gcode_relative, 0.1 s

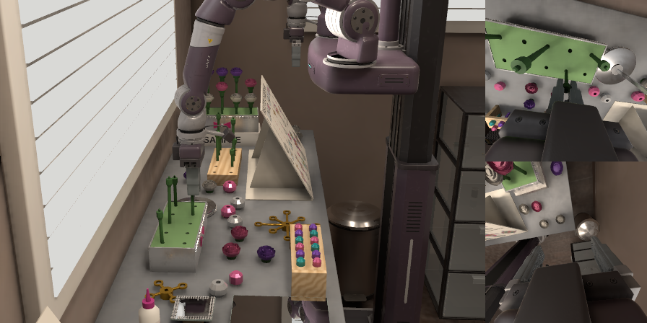R 174 -529 272, 0 0 -100, 0 -100 0, 94. L 436 327 131, -1 0 -100, 0 -100 0, 13. Base. Camera 236 1750 741, 5 -93 -35, -100 -6 0

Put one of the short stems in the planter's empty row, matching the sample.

T2 G91 G1 X0.0 Y0.0 Z0.0 A0.0 B0.0 C0.0 S0.3
